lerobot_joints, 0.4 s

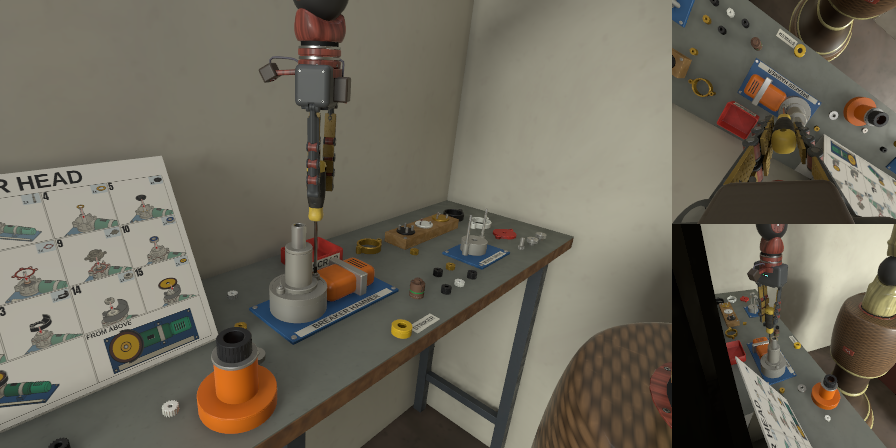R joints 15 11 27 87 0 55 144, 587 -149 230, 0 1 -100, -35 94 1, 31. Torso joints 262. Camera 212 401 411, 49 -80 -36, -85 -53 3
{"j1.pos": 15.2, "j2.pos": 10.6, "j3.pos": 27.3, "j4.pos": 87.2, "j5.pos": 0.4, "j6.pos": 54.8, "j7.pos": 143.9, "grip.pos": 23, "t1.pos": 261.7}

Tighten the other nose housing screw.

{"j1.pos": 15.2, "j2.pos": 9.9, "j3.pos": 27.1, "j4.pos": 87.4, "j5.pos": 0.4, "j6.pos": 55.0, "j7.pos": 125.8, "grip.pos": 16, "t1.pos": 261.6}
